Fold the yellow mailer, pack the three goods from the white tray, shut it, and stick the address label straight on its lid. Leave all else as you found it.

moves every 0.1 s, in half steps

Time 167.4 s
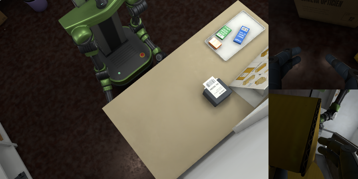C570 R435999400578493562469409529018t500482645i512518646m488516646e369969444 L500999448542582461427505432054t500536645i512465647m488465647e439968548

Rt500504500i500496500m500495500
Rt500504500i500496500m500495500
Rt500504500i500499500m500495500
Rt500504500i500501500m500495500
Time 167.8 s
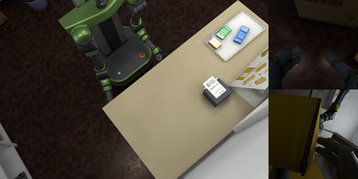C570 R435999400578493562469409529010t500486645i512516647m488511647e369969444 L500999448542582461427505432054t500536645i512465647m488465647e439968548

Rt500501500i500499500m500499500
Rt500507496i500492497m500494497
Rt500515492i500486495m500487494
Rt500521489i500482493m500483491
Rt500519490
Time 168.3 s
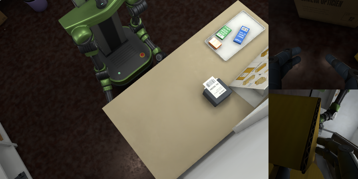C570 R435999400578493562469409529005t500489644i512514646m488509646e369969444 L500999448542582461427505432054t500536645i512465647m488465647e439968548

hold
hold
Rm500485493
hold
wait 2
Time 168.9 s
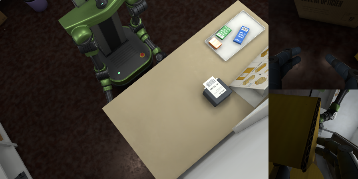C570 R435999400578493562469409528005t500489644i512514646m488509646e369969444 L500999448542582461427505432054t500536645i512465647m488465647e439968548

hold
hold
hold
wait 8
R500486500
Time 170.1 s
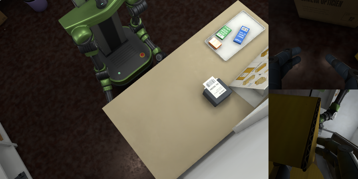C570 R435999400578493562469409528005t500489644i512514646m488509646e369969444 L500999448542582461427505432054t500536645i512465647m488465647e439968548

R500472500
R499458502500500500500
R499452502t500516493i500483493m500483492
R495440504
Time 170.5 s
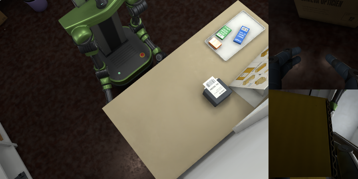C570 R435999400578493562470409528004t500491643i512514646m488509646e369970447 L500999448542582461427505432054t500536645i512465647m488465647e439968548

R493430507
R491422511
R491420511
R489422509
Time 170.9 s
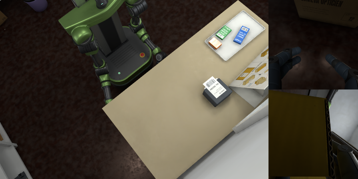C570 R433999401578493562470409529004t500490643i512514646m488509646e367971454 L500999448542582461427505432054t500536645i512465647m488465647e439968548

R490430508
R494452506
hold
hold
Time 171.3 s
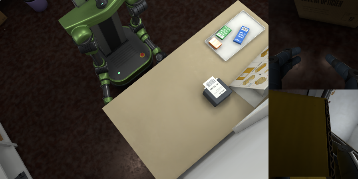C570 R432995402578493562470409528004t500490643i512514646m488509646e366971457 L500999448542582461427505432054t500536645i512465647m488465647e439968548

hold
R505492503509510508500 L513484513504502501500
R510484507519522518500 L526468527509502501500
R513480509526530522500 L541450539513504502500
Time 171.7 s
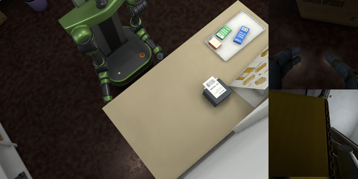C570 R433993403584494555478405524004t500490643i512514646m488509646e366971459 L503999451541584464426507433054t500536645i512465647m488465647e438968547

R513482509528532523500 L548444544516504501500
R516482505528534523500 L547446541514504500500
R517482504528534523500 L537456534513502499500
R518482505526534522500 L523472520509500501500
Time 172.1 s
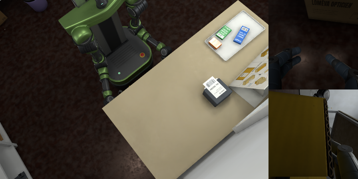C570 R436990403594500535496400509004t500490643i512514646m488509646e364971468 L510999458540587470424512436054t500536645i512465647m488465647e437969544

R518482505527534520500t500515493i500483492m500482491
R519482503527534520500
R519482503527534520500
R519482503526534522500
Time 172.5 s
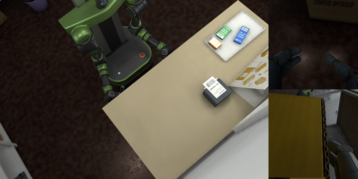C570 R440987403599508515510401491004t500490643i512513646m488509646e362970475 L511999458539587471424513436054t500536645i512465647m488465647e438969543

R518482502524536521500
R517482504523538520500
R515482503521540519500
R509484501518542519500
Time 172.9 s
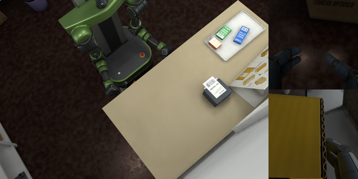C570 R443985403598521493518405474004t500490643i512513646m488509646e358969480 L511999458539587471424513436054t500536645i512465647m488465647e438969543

R502484497513542520500
R491486489503540524500
R482488481495538526500
R473490472487536530500
